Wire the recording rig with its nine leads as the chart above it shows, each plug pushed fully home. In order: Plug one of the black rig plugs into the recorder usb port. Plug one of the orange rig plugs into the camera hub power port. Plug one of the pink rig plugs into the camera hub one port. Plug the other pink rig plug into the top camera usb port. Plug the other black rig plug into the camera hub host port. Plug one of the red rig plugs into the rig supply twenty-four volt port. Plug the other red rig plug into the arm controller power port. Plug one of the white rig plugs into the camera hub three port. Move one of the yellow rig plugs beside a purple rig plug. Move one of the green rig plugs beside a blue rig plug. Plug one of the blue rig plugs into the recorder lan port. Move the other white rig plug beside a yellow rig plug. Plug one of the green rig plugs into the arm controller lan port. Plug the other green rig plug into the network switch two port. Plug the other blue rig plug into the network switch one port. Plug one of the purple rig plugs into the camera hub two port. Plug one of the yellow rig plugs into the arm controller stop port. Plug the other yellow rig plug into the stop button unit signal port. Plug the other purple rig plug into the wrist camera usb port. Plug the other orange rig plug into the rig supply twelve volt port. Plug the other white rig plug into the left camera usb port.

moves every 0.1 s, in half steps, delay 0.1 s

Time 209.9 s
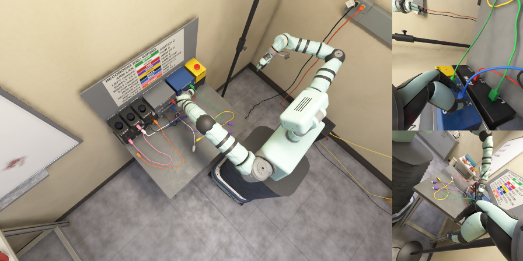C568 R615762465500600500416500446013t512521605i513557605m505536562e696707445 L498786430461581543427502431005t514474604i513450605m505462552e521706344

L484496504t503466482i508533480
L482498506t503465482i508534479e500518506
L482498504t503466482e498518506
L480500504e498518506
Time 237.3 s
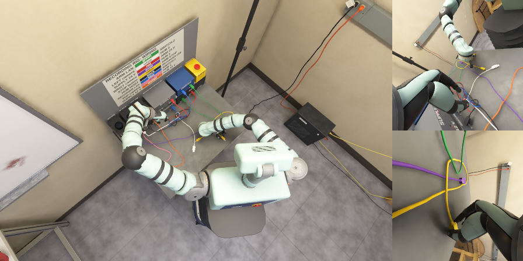C568 R560818368540582458572500569005t512527604i513553605m505537563e585738363 L466762370500600500407500464012t513478604i513443605m505464562e452684301

Rt500504500
R502498496t500502499i500497499
Rt501508497i502490496m500500498
Rt502514495i503484494m500500497
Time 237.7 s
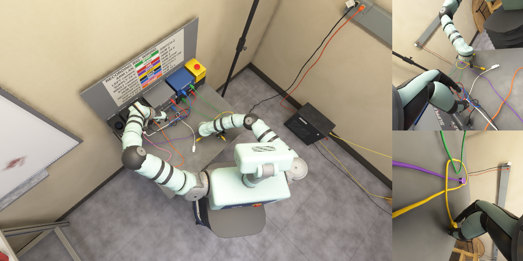C568 R560818368540582458572500569003t512529605i513551606m505537563e585737363 L466762370500600500407500464012t513478604i513443605m505464562e452684301

Rt501512496i502489496
R502496498t502513495i502487495m500500497
R502486500500498502500t502514495i502486495m500500497
R504474502500494502500t501509497i501491497
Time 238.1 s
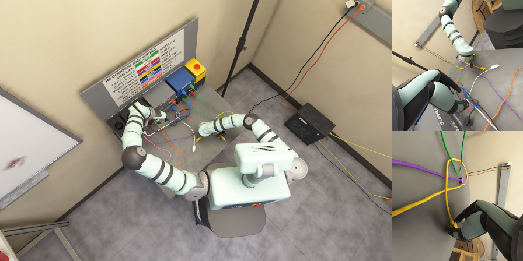C568 R560818368540582458572500569001t513529604i514550605m505537560e585737363 L466762370500600500407500464012t513478604i513443605m505464562e452684301

R506464510500482500500t501506498i501494498m500500497
R508456518502468500500e502454506
R510454524500454500500m500500497
R512454530500444498500t501509497i501491497
